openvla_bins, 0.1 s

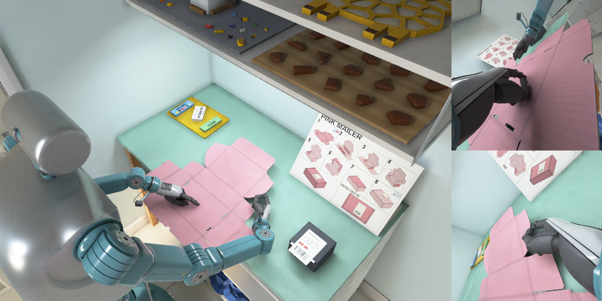R 93 186 1359, -61 -50 62, 75 -11 65, 0, tips 33 78 94, 29 111 121, 5 41 64. L -176 221 1420, 35 65 67, -94 22 27, 0, tips 33 -79 94, 30 -116 119, 5 -40 64. Base. Camera 1962, -3 -69 -73

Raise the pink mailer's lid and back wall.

125 127 129 123 129 120 0 128 128 128 128 128 128 128 128 128 128 128 128 128 128 128 0 127 128 128 128 130 128 128 128 128 128 128 128
